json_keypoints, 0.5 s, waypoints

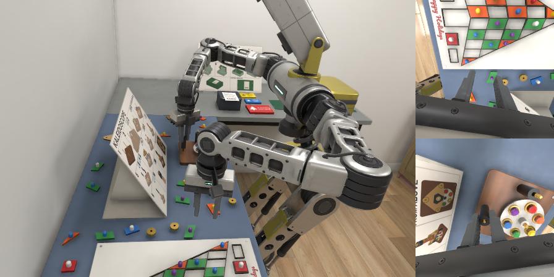R 407 -139 78, 0 0 -100, -85 -53 0, 18. L 381 354 152, 0 0 -100, 97 -22 0, 35. Base. Camera 489 899 675, -15 -86 -49, -99 12 9
{"right": {"points": [406.2, -138.8, 197.9, 422.5, -129.4, 77.9, 390.6, -149.3, 77.9]}, "left": {"points": [380.3, 353.1, 271.7, 407.4, 347.4, 151.7, 353.6, 359.8, 151.7]}, "base": [0.0, 0.0, 0.000]}

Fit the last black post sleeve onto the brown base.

{"right": {"points": [406.1, -138.8, 182.0, 421.6, -130.0, 62.1, 391.8, -148.5, 62.0]}, "base": [-0.1, 0.0, 0.000]}
